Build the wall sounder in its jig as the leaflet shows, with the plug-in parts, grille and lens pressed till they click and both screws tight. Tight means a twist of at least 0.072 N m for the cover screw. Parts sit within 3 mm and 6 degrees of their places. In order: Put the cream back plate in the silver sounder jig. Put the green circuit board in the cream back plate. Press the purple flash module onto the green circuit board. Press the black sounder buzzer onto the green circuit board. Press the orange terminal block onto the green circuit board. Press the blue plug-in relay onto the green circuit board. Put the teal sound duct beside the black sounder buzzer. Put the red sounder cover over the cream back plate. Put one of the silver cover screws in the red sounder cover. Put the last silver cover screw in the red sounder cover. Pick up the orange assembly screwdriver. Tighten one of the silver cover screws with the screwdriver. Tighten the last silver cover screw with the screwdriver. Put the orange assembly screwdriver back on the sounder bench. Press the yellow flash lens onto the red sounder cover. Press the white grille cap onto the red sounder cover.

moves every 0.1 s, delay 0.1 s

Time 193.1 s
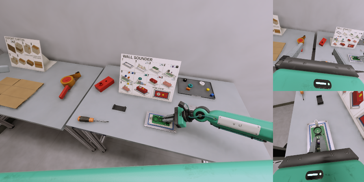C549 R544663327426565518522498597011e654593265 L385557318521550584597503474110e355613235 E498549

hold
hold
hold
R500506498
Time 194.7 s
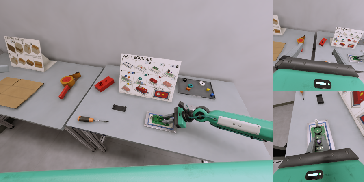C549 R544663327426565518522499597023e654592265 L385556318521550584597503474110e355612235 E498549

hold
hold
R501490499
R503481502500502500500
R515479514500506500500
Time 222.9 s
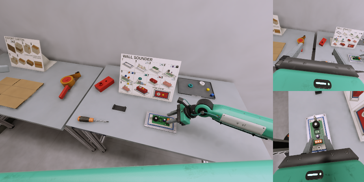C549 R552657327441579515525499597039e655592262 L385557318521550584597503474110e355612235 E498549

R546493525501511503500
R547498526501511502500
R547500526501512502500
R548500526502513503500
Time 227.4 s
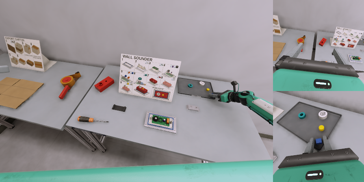C549 R648668385465564569589500545030e653597262 L385557318521550584597503474110e355613235 E498549

hold
R500499499
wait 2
R500491499
R497483498500499500500
R485477492500496500500
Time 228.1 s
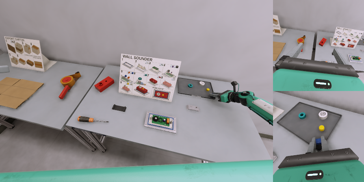C549 R648667384465564569589500545019e653596262 L385557318521550584597503474110e355613235 E498549

R469478484500493500500
R458483478500491500500
R452490475500490500500
R450494474500489501500
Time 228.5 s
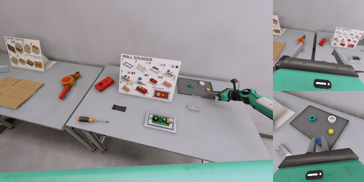C549 R637659379460564566585499552019e657589257 L385557318521550584597503474110e355613235 E498549

R450495475500489501500
R449496474500488501500
R450495474500488500500
R449495474500488500500
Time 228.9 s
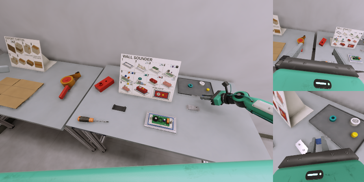C549 R616657369450564559576499565019e659584253 L385557318521550584597503474110e355613235 E498549

R449495474500488500500e501495502
R450496474500487501500
R451495474500487501500
R450495473499487501500
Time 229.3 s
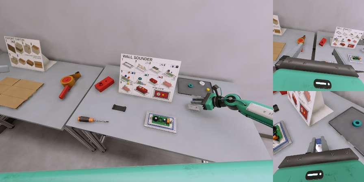C549 R595656358441564549563499578019e660582252 L385557318521550584597503474110e355612235 E498549

R450495474500488500500
R450495474500488500500
R450495474500488500500
R451495474500488500500
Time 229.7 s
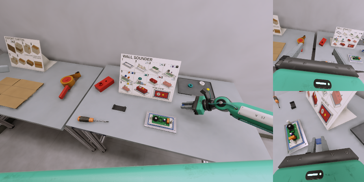C549 R574654347433564538548499588019e659584255 L385557318521550584597503474110e355612235 E498549

R450496473500488501500
R450496473500489501500
R452498474500490500500
R458504477500491500500
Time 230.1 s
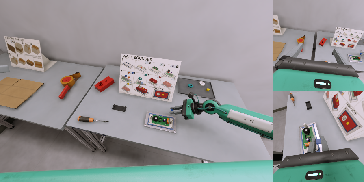C549 R553653336427564526533500594019e656590259 L385557318521550584597503474110e355612235 E498549

R466511481500493500500
R480514488500496500500
R493514495500498500500
R500509499
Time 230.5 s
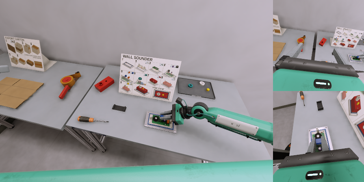C549 R539657328426564518523499597019e652598264 L385557318521550584597503474110e355612235 E498549

hold
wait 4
R501499499
hold
R501499499
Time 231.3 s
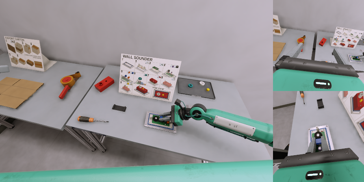C549 R539659328425564518523499597019e651599264 L385557318521550584597503474110e355612235 E498549

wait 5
R500502499500499500500
R500504499
R500505499499499500500
R500505499
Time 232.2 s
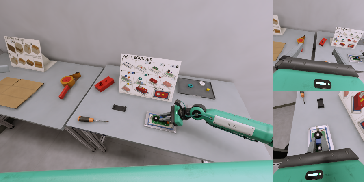C549 R539660328425564517522499598019e651600264 L385557318521550584597503474110e355612235 E498549

R500506499500500500500e499500503
R500506499
R500505499
hold
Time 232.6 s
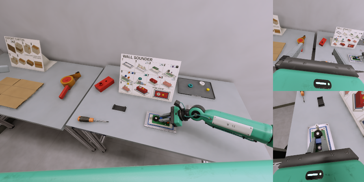C549 R539663328425564517522500598019e650600265 L385557318521550584597503474110e355613235 E498549

hold
R501505499
R501508499
R501510499
R501513499
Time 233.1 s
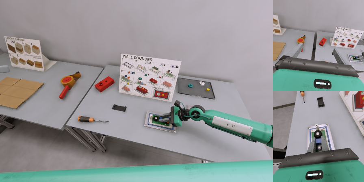C549 R539663329425563517522500598019e650600265 L385557318521550584597503474110e355613235 E498549

hold
hold
R500509499
R501505499
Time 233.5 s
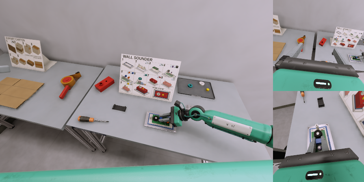C549 R539663329424563517521500598019e650601266 L385557319521550584597503474110e355613236 E498549

R501501499
R501498499
R500497499
R500497499
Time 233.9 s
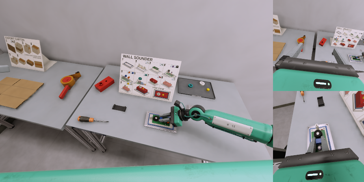C549 R539663328425564516522500598019e651600265 L385557318521550584597503474110e355612235 E498549

hold
hold
hold
R500501499
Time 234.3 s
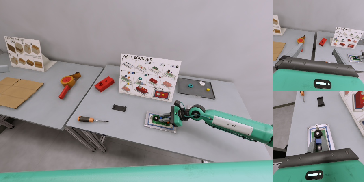C549 R539662328425564516522500598019e651600265 L385557318521550584597503474110e355612235 E498549

R500503499500500500512
hold
hold
hold
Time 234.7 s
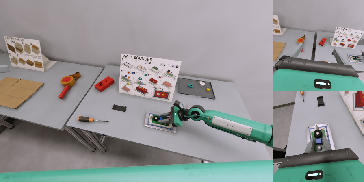C549 R539663328425564516522500598031e650600265 L385557318521550584597503474110e355612235 E498549

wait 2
R501490499
R503481502500501500500
R514475514500504500500
R526475526500507500524
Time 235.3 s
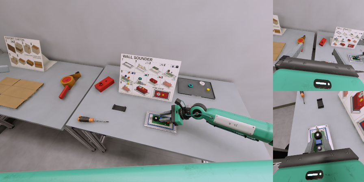C549 R540658329426564517523500597031e651599265 L385557318521550584597503474110e355613235 E498549

R535480536500510500500
R539486541500511500500
R541491542500512500500
R541494542501512500500
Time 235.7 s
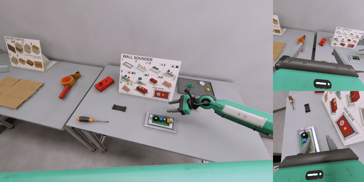C549 R554651345429565527536500593055e654592263 L385557318521550584597503474110e355613235 E498549

R542496542501512500500
R542497543500512500500
R542500543500513500500
R541503542500513499500
